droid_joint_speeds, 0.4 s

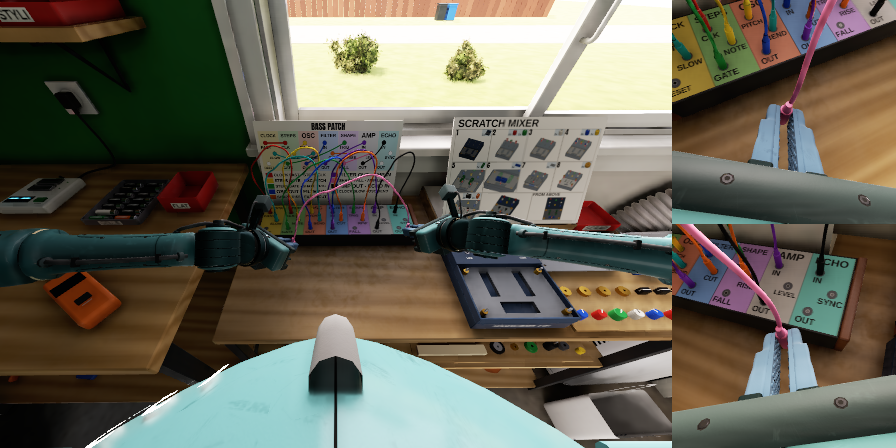R joints 78 62 -104 118 27 -37 60, 507 -190 125, 68 33 -66, 47 -88 4, 9. L joints 75 52 -101 126 28 -52 59, 459 110 127, 61 -35 -71, -56 -82 -8, 9. Torso joints 370. Base. Head 0 46. Camera 110 0 559, 70 0 -72, 0 -100 0

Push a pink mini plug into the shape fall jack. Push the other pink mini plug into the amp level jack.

[-0.06, -0.52, 0.03, -0.72, -0.03, 0.23, 0.16, 1.00, -0.18, -0.73, 0.17, -0.55, -0.22, -0.14, 0.31, 1.00, 0.001, 0.000, 0.000, 0.000, 0.00, 0.00]
